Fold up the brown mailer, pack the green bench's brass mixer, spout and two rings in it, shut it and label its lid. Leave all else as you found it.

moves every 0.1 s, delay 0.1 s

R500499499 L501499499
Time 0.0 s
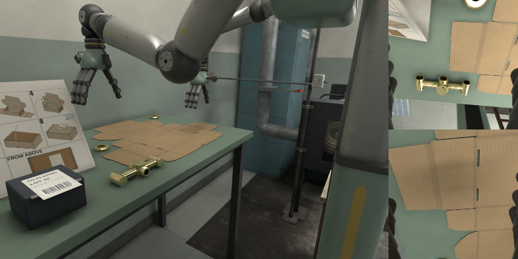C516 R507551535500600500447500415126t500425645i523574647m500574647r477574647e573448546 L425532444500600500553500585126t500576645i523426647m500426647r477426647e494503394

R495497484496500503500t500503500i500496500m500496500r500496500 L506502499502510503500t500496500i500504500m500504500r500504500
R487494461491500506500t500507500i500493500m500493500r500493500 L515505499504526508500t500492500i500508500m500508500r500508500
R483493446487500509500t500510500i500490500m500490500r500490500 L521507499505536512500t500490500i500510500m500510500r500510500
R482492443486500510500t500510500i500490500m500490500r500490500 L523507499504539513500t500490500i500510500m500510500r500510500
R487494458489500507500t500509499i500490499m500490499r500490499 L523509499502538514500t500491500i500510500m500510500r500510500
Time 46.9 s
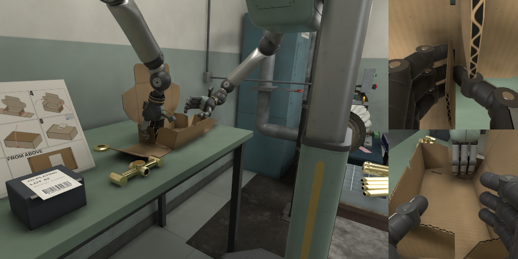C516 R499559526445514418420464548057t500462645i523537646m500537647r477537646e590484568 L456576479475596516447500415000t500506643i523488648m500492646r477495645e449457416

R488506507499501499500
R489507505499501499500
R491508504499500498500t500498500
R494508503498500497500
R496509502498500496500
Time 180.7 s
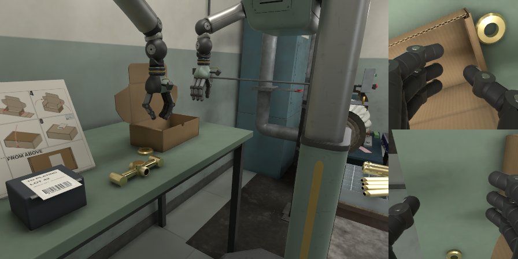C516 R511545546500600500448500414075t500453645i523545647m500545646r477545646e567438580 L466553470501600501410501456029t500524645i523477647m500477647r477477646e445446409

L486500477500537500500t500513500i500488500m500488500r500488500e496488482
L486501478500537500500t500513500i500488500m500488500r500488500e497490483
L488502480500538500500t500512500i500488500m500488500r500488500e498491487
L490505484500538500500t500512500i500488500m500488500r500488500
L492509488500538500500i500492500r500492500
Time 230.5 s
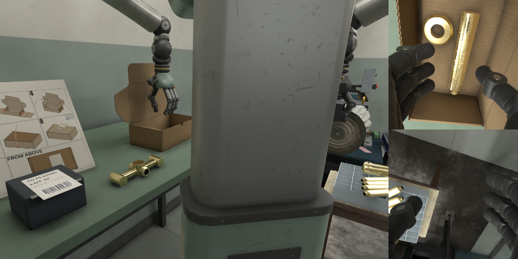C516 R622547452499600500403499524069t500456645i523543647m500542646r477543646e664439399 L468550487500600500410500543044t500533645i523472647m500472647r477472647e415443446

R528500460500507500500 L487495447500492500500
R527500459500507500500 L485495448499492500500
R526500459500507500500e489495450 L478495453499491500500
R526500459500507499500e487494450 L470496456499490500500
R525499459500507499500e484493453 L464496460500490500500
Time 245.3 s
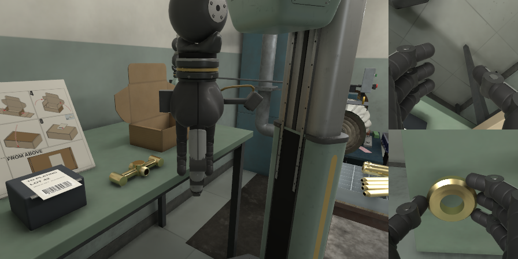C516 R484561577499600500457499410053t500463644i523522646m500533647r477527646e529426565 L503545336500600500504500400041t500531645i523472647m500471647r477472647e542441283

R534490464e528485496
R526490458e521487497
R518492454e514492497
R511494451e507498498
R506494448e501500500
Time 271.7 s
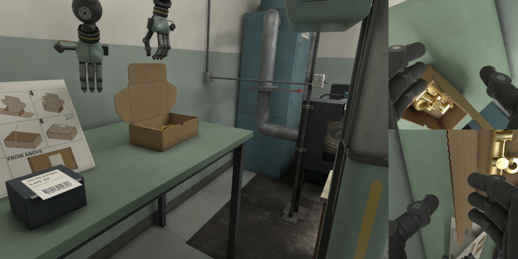C516 R458497512478597513583526451032t500475645i523524647m500524647r477524646e539410533 L414521457478587543469452582059t500539645i523462647m500463647r477462647e464429364

R500500500
R500500500
L502499500
R502499500
hold
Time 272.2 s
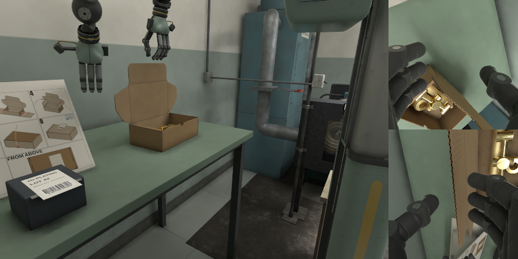C516 R458497513478597513583525451032t500475645i523524647m500524647r477524646e539411533 L414521457478587543469452582059t500539645i523462647m500463647r477462647e464429364

hold
R501509502t500504500i500497500m500496500r500497500e497502498
R500519504t500505500i500495500m500494500r500495500e495509499
R500523503t500505500i500495500e494514500
R501523501t500505500i500495500m500494500r500495500
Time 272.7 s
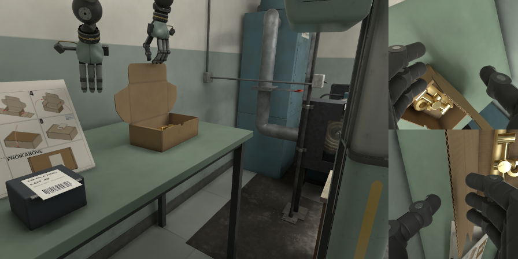C516 R457504514478597513583525451023t500478645i523520647m500519647r477520646e538413533 L414521457478587543469452582059t500539645i523462647m500463647r477462647e464429364

R502518500t500505500i500495500m500494500r500495500
R501510499t500505500i500495500m500494500r500495500 L501499499
Rt500505500i500495500m500494500r500495500
R501500499t500505500i500495500m500494500r500495500
Rt500505500i500495500m500494500r500495500
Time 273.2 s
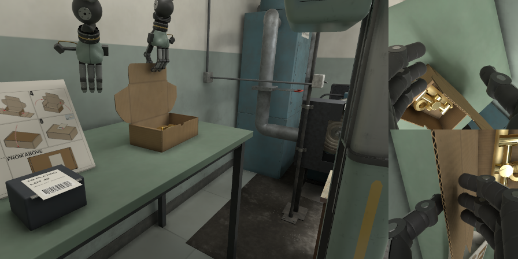C516 R457510514478597513583525451008t500485645i523513647m500511647r477513647e538417533 L414521457478587543469452582059t500539645i523462647m500463647r477462647e464429364

R503500499501500501500t500505500i500495500m500494500r500495500
R510501494504500505500t500505500i500495500m500495500r500495500
R518502489506500509500t500501500i500495500m500499499r500495500
R522503487507500512500i500495500r500495500
R522505486508500512500t500509496i500497498m500495498r500497498
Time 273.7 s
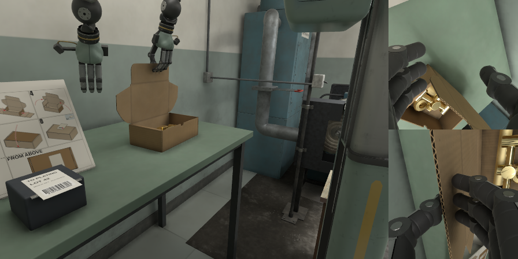C516 R463511511466592520579539453002t500487646i523507647m500507647r477507647e542417537 L414521457478587543469452582059t500539645i523462647m500463647r477462647e464429364

R522507487508500513500t500517492i500494497m500490497r500495497
R520509488509500514500t500523487i500492495m500488495r500492495
R518513489510500516500t500522488r500492496e492509496
R513518492511500516500t500521489e484515491
R506523496510500515500i500493497
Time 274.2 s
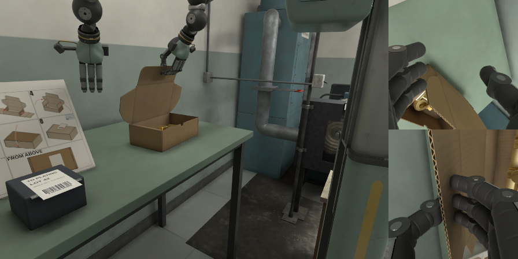C516 R472514506442574534564567462000t500489645i523504645m500504646r477505645e541420537 L414521457478587543469452582059t500539645i523462647m500463647r477462647e464429364

R498528501509500513500
R491530505507500510500
R489526507505500508500
R494515504503500505500i500491495m500488494r500491496
R500506500t500519491m500487494
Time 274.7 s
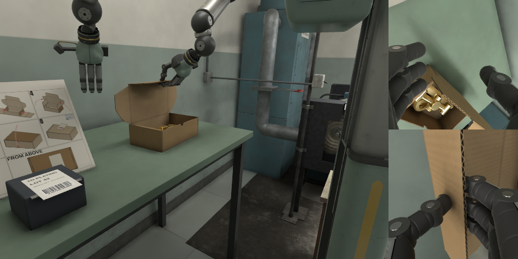C516 R469525508429557541549582471000t500490644i523507646m500506647r477507646e536432534 L414521457478588543469452582059t500539645i523462647m500463647r477462647e464429365

hold
R502502499
hold
hold
R502501499499500498500t500514494i500491496m500489495r500491496 L505510525
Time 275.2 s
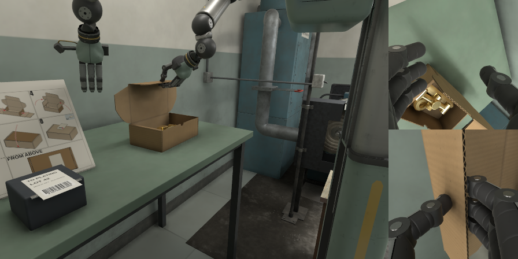C516 R469525507429557541549582471000t500490644i523507646m500506647r477507646e536432534 L414521457478587543469452582059t500539645i523462647m500463647r477462647e464429364

R504498497498500496500t500505499i500497499m500496499r500497499 L510517546
R508493495496500494500t500499500i500501500m500501500r500501500 L510513536
R512485493495500491500 L505503513
R512474492494500488500i500501499m500501499r500501499
R510464492492501486500t500499500i500501500
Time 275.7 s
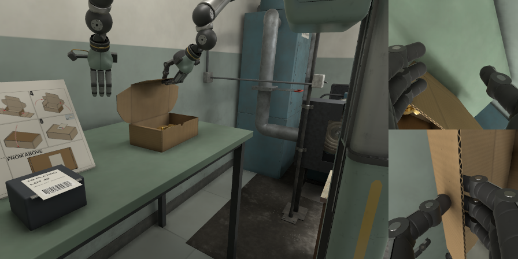C516 R473519505437568537559573466001t500488644i523508646m500508647r477508646e539426536 L416526470478588543469452582059t500539645i523462647m500463647r477462647e465433377

R509458493490501484500t500497500i500503500m500503500r500503500e519463507 L501498498500501500500
R510459498490499483500t500492500i500508500m500508500r500508500
R516470513492495486500t500489501i500511501m500513500r500511501
R522484529494491490500t500487501i500513501m500514500r500513501
R527493541497488494500t500486501i500513501m500513500r500513501
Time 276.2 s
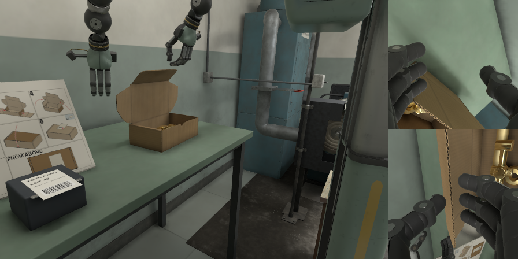C516 R481502509456587522578550462022t500479645i523518647m500519647r477519647e557414546 L416526470478588543470452582059t500539645i523462647m500463647r477462647e465433377

R529497547498486497500t500486500i500513500m500512500r500513500 L502499500
R530499548499485498500t500487500i500512500m500512500r500512500
R528500548500485498500t500487500i500512500m500512500r500512500e567519513
R520502546500486499500t500492500e550515505
R509505546500486500500t500496500
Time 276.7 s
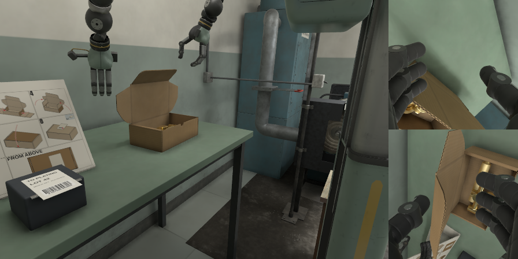C516 R495502536455589508587545483057t500461645i523536647m500536647r477536647e594423557 L416526470478588543470452582059t500539645i523462647m500463647r477462647e465433377

R494510545501487500500
R483515544503488500500
R476517543503488501500
R474518541503488502500
R473520534503490502500e468500499
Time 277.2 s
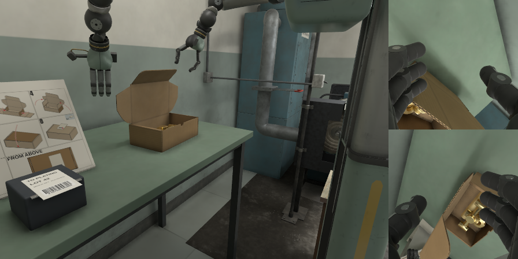C516 R484510560453588500588547505059t500461645i523538647m500538647r477538647e591427558 L416526470478588543469452582059t500539645i523462647m500463647r477462647e465433377

R473524523503492502500
R473531505
R475536490501498501500
R484523488
hold
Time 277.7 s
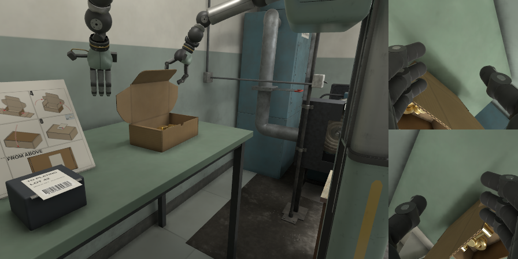C516 R471526564452588498587548514059t500461645i523538647m500538647r477538647e575431556 L416526470478588543469452582059t500539645i523462647m500463647r477462647e465433377

R501499497500501500500
hold
hold
hold
hold
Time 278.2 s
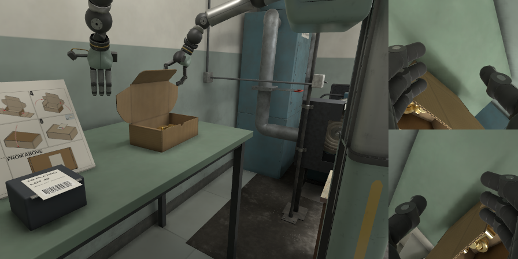C516 R471526563452588498587548513059t500461645i523538647m500538647r477538647e575431555 L416526470478588543470452582059t500539645i523462647m500463647r477462647e465433377

R500498498
L501499497
R501497498
R501498498
hold
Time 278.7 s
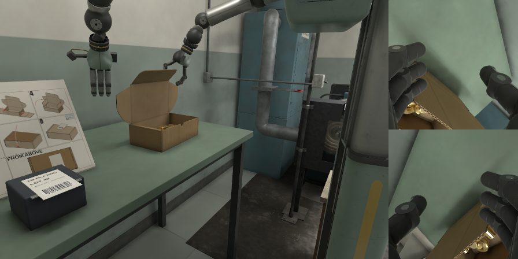C516 R471526563452588498587548513059t500461645i523538647m500538647r477538647e575431555 L416526470478588543470452582059t500539645i523462647m500463647r477462647e465433377

L500499498
R499503495 L502503500
R496510488 L507510504
R495514484500499500500 L512515506500499500500
R496514484 L512515506
R501511485 L513511502
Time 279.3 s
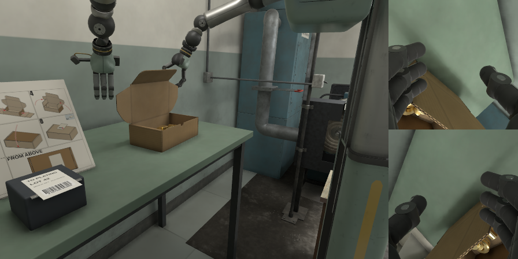C516 R469531559452588498587548514059t500461645i523538647m500538647r477538647e572434555 L419531472478588543469452582059t500539645i523462647m500463647r477462647e466437379

R508505486 L515506495
R515502487 L518502491
R517501486 L520502491e499497492
R517502484 L521503491r500501500
R516504483 L522504493
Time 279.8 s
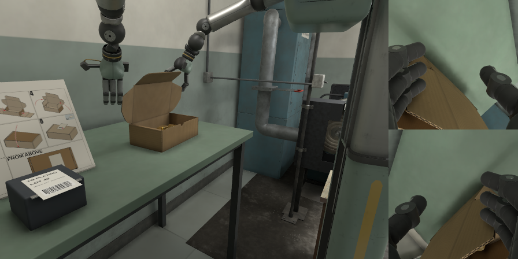C516 R475534552452588498587548514059t500461645i523538647m500538647r477539647e578435556 L427534470478588543469452582059t500539645i523462647m500463647r477461646e465436374

R513505482496499499500 L522505495501501496500r500502500
R509506481490496496500 L520506498501504489500
R504507481485493494500 L518507502501506483500
R498506482481491493500r500499499 L515507507502508479500
R495505482478491493500 L514506511503509477500
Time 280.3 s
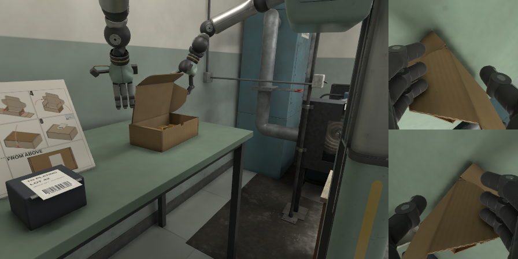C516 R480538543459589480589544513059t500461645i523538647m500538647r477539647e575436556 L438538470497589545467456584059t500540645i523462647m500463647r477463646e465440375

R493505482478492493500 L512504513504509477500
R491502482482493495500r500498500 L512502515504507482500
R489497481491494499500 L512498516504506492500r500499501
R491496483498496502500 L511496513503504499500
R496496490r500497500
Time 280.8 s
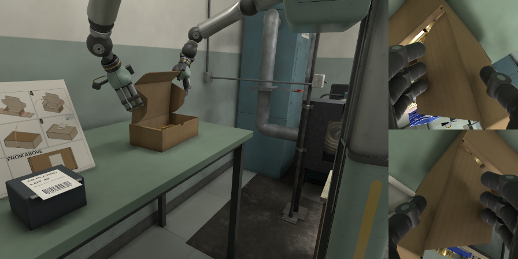C516 R475539533472582450591540514059t500461645i523538647m500538647r477539646e563440552 L444539479529582550467460586059t500540645i523462647m500463647r477462647e468446387

L503498500500500501500
Lr500501500
hold
Lr500501499
R502502497500498501500 L502502498501501500500
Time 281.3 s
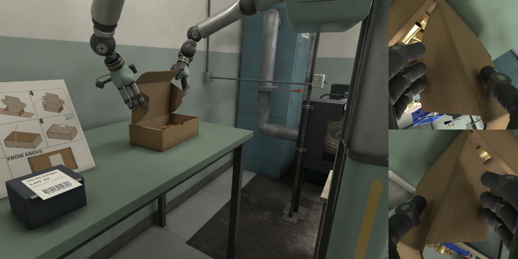C516 R475539532471582450590541515059t500461645i523538647m500538647r477538646e563440551 L445539480529582549468460586059t500540645i523462647m500463647r477461647e468446388

R504506495501495504500 L506506496504505502500r500501499
R505509493501493506500 L508509496506507503500r500501500
R507510493501492507500e500505500 L509510496506508504500
R506511493501491508500e499505499 L509511497507509504500
R505511493501491509500 L508512497508510504500
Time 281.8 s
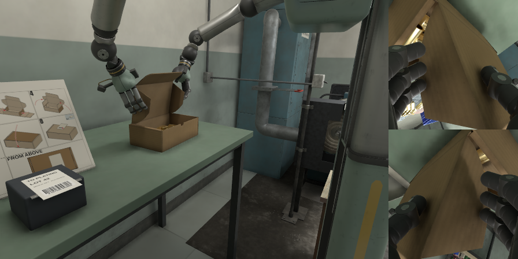C516 R477543530470580447584548525059t500460645i523538647m500538647r477538646e564442552 L448543479530580552480451585060t500540645i523462647m500463647r477461646e468449384

R505512493501489510500 L508513497509511506500t500499499r500502500
R505512494502485513500r500499501 L507513497511515508500
R504512494504483516500 L507512497512517510500t500498499
R504513495504482517500 L506513497513518511500t500497500
R502512497505483517500 L504513498513518512500r500503500
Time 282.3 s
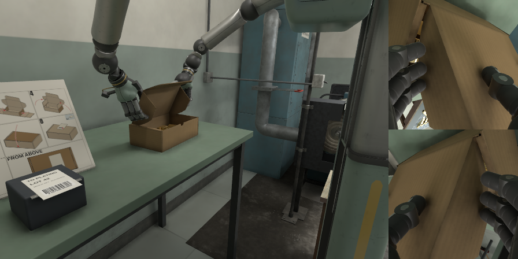C516 R479550527466574441560565547060t500460645i523538647m500538647r477538647e565447551 L451550479534574558511435576061t500541644i523462647m500463647r477461646e468454382

R500512498505485515500r500498500 L501514499511516511500
R499510499505489511500 L500511500508512509500t500497500
R500505499503495505500 L500506500
Ri500502500 Lt500496500r500500501
Rt500501499m500502500r500501500 L501503500501501500500t500495500m500498500r500499500
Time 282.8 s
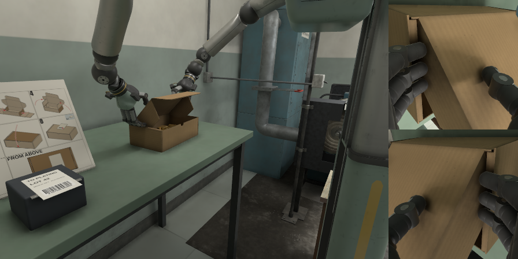C516 R479554527464571439535571562059t500460645i523536647m500536647r477536647e563449550 L451554478535571561535430562060t500542645i523464646m500464646r477464646e470457384

Ri500503500 Li500497501m500497500r500498500
Rt500502499m500503500r500502500 Lt500494500
R502495503t500499500i500507500m500506500r500506500 Li500496501m500496500r500497500
R507482511499500500500t500495500i500512500m500511500r500510500e509493505 Lt500494500
R511470517t500491500i500511500m500511500r500512500e517485507 Lt500494500i500496501m500496501
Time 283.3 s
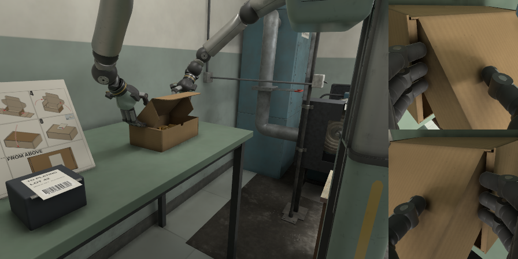C516 R480553528465571439535570562062t500460644i523540647m500539646r477539647e565448552 L451554478535571561535429561060t500541645i523464646m500463646r477464646e469457384

R513465518500501499500t500491500i500507500r500508500e517480508 Li500495501r500497501
R514465513501505494500i500503500m500503500e518480508 Lt500494500m500496501r500497501
R515467506502513484500e518479505 Lt500494500m500496501r500497501
R516468499503521477500
R517467495505526474500 Lr500497500
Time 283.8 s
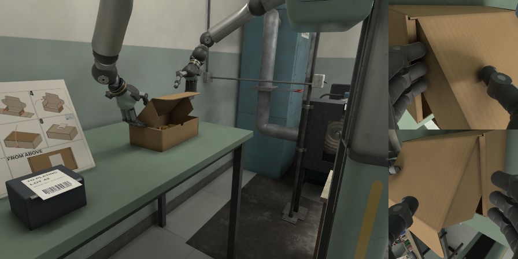C516 R487535535468577445554562557079t500451645i523548647m500548646r477548647e577436556 L451554479535571561535430561060t500540645i523462646m500462646r477462647e469457384

R517469492506529473500 Lt500494499i500496501
R515471489507531474500
R507478482508532477500 Li500495501
R494486470509533479500
R484495458509534481500e448488486
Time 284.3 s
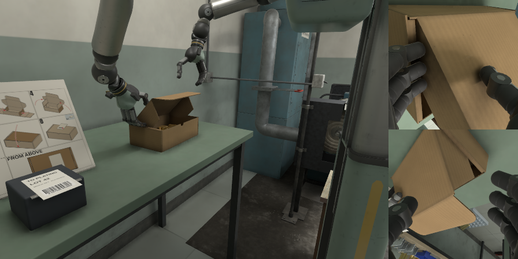C516 R495521530483594472596522517080t500450645i523548647m500548646r477548647e575427555 L452554479535571561536430561059t500539645i523462646m500462647r477462647e469457384

R477501451510535484500e437490479 L500505499
R474504447511535487500e430492470 Lt500495499
R473505448511534489500e429495462
R474508450509527492500e436502459 Lt500496499m500496500
R474512451505515496500e447508460
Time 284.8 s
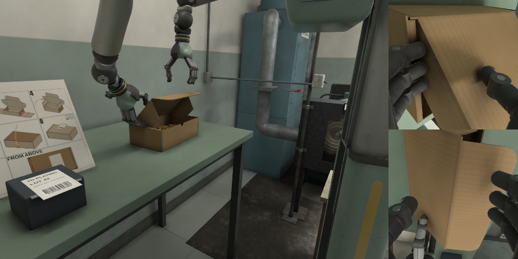C516 R483523503498600497590501457080t500450645i523548647m500548646r477548647e540423537 L451554479535571561535429561059t500539645i523463647m500462647r477462647e470457384

R479513462
R490507481 Lt500496500m500495501
L501504500500500500500
R501499501
Li500493502
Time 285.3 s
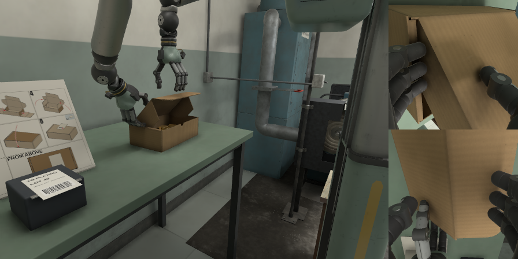C516 R476527490500600500587500450080t500450645i523548647m500548646r477548647e532426529 L451554478535571561535430562059t500539645i523463646m500463647r477462646e469457384

R500503500 Li500493501r500497501
R501512499
R503519499 L501505500t500497500
R504520498 Lm500495500r500497500
R503520499
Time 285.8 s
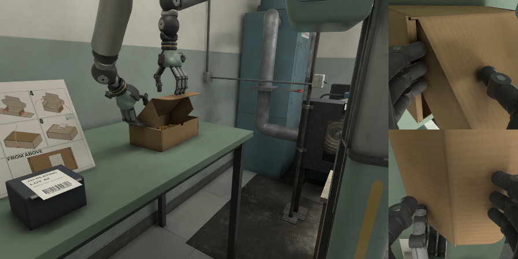C516 R477533490500600500587500450080t500450645i523548647m500548646r477548647e531430529 L451554478535571561535430562059t500539645i523463647m500462647r477462647e469457384

R502521500 Lm500494500
R500521501 Li500492501
R497520502 Lt500501500
R494520504501501502500 Lt500503500
R493519505503500505500i500499500
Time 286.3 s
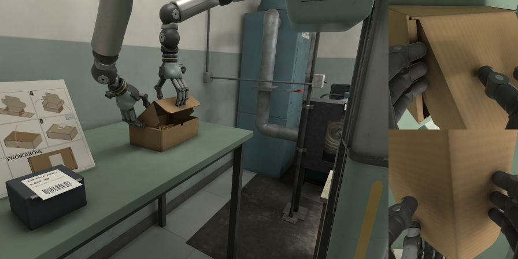C516 R476543490500600500587500450081t500450645i523549646m500549646r477549647e529437527 L451554478535571561536430561057t500537645i523463647m500463646r477463646e469457384

R492518505504500507500 L499500498i500491501
R494518504505500508500r500498500 L495491491m500493501r500496501
R498515502502500503500i500497500r500497500 L492482485i500492500
R504511498495500491500m500497501 L489476483i500499499m500501500r500501500
R509507494490500484500i500496500e486508484 L490475483i500505499m500505499r500503499
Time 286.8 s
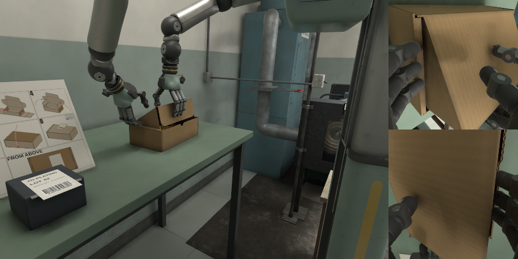C516 R474553492495600503587506450082t500450645i523550646m500550646r477550646e528442526 L449549474535571561536430561065t500539645i523455647m500456647r477459647e467451378

R513506492489500483500t500501501i500496501m500496501r500497501e488506483 L491476483i500506499
R515509491491500486500t500505501i500498500m500498500r500498500e490511485 L493481487i500505500
R519517488494500490500t500507502i500501500e494515489 L496490493r500501500
R520521488495499493500t500511503r500501500e496518493
R518521491t500517504m500501500e495516492
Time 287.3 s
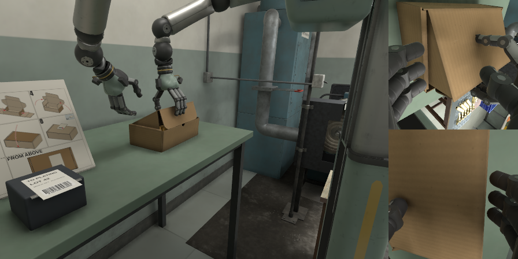C516 R478553489510599493585488449095t500434641i523547646m500547647r477547647e526442523 L445540468535571561535429561060t500539645i523462647m500461646r477462646e465445372

Rt500523505e493515489
R514520493495498490500t500528505
Rt500531505
Rt500534504
Rt500537504
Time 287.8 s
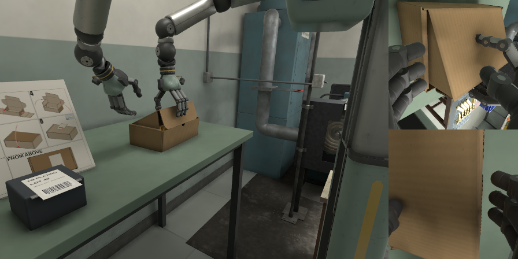C516 R478553489508600494585490448095t500435642i523548646m500548647r477548647e527442524 L445540468536571561535429561060t500539645i523462647m500461646r477462646e465446373

Rt500539503 L501498501
R516520492t500540502
Rt500539501
Rt500539500
hold
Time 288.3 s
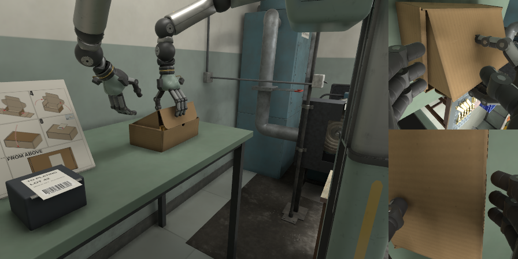C516 R477553489508600494585490449086t500444644i523548646m500549647r477549647e527442524 L445540468536571561535429561060t500539645i523462647m500461646r477462646e465445372

R515520494t500532499r500498500
R510515497495498492500i500496501m500496500r500496500
R507510498497499495500m500495500r500495500
R503505499498500497500i500494501m500494500r500494500
R501500499499500498500i500492500m500492500r500492500
